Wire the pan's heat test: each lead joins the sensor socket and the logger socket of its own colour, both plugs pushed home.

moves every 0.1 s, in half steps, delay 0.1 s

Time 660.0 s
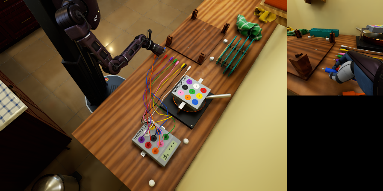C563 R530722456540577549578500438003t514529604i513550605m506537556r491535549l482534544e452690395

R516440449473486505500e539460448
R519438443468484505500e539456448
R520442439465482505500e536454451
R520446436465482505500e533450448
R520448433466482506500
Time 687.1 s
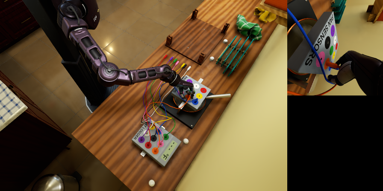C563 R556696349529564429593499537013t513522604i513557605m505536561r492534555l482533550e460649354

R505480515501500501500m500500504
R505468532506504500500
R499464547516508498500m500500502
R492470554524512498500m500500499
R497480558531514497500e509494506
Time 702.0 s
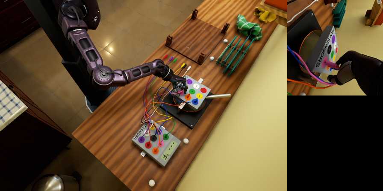C563 R547694355529564429593499537013t513521605i513557605m505537561r492534556l482533549e454649350

R499524504
R500530506m500500503
R500532506
R501528501
hold
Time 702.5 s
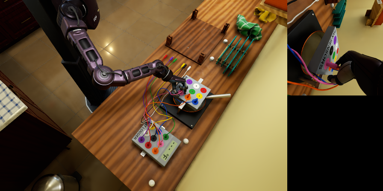C563 R547696356529564429593498537013t513521605i513557605m505537560r492534556l482533550e455650351

Rm500500504
Rm500500505
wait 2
R501512499m500500506
R501496501
R503480514500502503500
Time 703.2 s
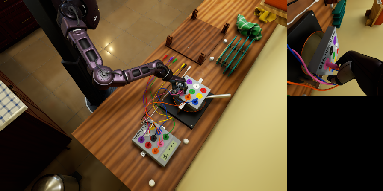C563 R547695356529565430593499537013t513521605i513557605m506536563r492534556l482533550e455650350

R503468531506504500500m499501503
R499462544514508497500m499500503
R494462550524512495500m500500498
R499456547530516495500m500500497
R511454541534518497500t500501500i500499500
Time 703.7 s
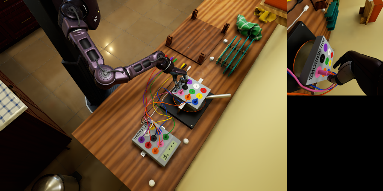C563 R547686366525575439596491528013t513521605i513557605m505536564r492534556l482533550e457648351

R522454538535518495500t500506499i501495499m500500498r500500499l500500499
R528458538534518494500t500503500i500497500r500499500l501500500e529488516
R525476543532518495500t500505499i500496499m500500499r500500499
R519498552535516495500t500499500i500501500r500500501
R512518554535516495500i500501500r500501500
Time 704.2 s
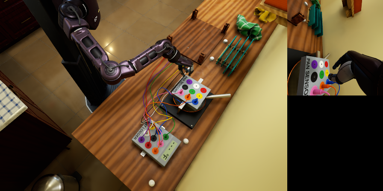C563 R553680378520590462598481507006t513526604i513553605m505536562r492534555l483533550e465648357

R508526552534518494500
R505532549534518494500
R502536549532518495500
R502538549532518495500
R501538548534516494500
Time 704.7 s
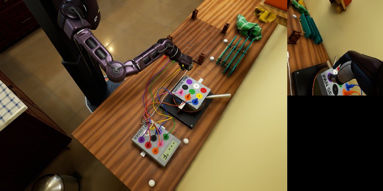C563 R555688392520597488596478485009t513524604i513554605m505536562r492534556l483533550e467656363

R499540547534516494500
R498540545534518494500
R499542547534518494500e493534521
R501542545534518494500
R501542545534516494500
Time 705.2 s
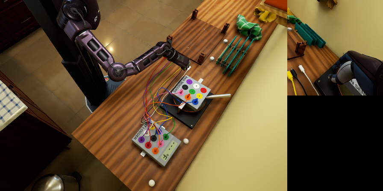C563 R556700404526595516591481463009t513524604i513554605m505536562r492534556l483533550e465666370

R499544544535516495500
R499546544535518495500
R499546544532518495500
R501546542531516494500
R502546541531516494500
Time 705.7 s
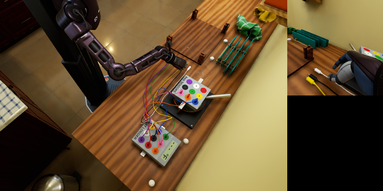C563 R557712416534585540583492445009t513524604i513554605m505536562r492534556l483533550e462677379

R503544537527514495500
R505542532523512497500
R508540527
R509532520504502499500
R503518511
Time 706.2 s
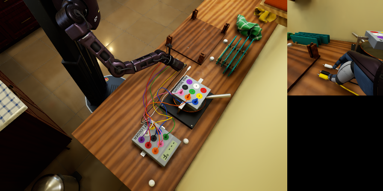C563 R559722424540577550578500438009t513524604i513554605m505536562r492534556l483533550e461683389

R499506504
hold
hold
hold
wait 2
R504508513500502500500
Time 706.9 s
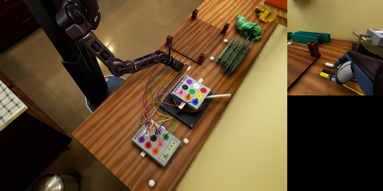C563 R559723424540577550578500438009t513524604i513554605m505536562r492534556l483533550e461683390

R509518522
R510522527500502500500
R509522525
R507524518500502500500
R506524511
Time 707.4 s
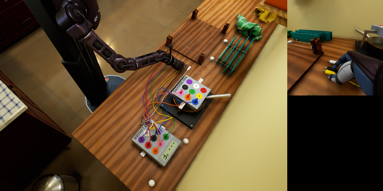C563 R562729430541577550577500436009t513524604i513554605m505536562r492534556l483533550e464683398

R503520508
R500520503i499502501
Ri499504501
Rt499500500
Rt499504500i500497500
